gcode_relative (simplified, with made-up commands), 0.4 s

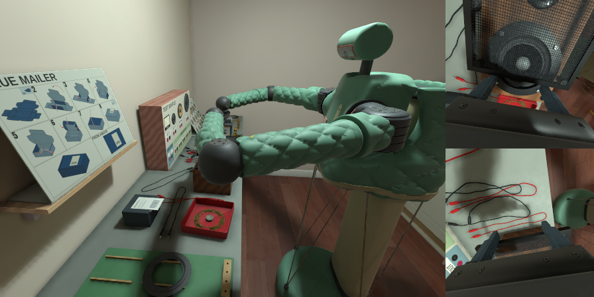R 671 -321 977, -1 -2 -100, -100 1 1, 88. L 673 -4 978, 1 2 -100, -100 1 -1, 88. Base. Camera 496 952 1443, 13 -91 -40, -99 -14 1

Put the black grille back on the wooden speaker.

T1 G91 G1 X0.0 Y45.8 Z-2.4 A0.0 B0.0 C0.0 S87.6
T2 G91 G1 X-0.2 Y43.4 Z-3.3
M100 (base) 0.0 0.1 0.1
